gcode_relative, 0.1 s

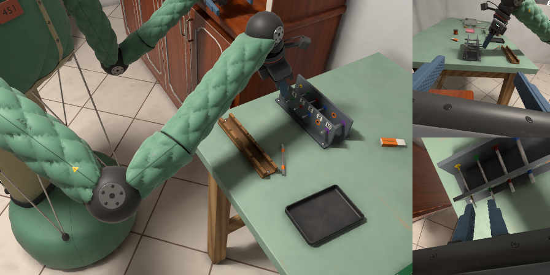R 787 199 878, 29 24 -93, 63 -77 0, 22. L 552 456 951, 72 -69 -7, -69 -71 -12, 110. Camera 878 -601 1526, -25 63 -74, 93 37 0

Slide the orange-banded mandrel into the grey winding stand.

T1 G91 G1 X1.3 Y-4.6 Z0.8 A0.1 B-0.2 C-3.8 S21.7
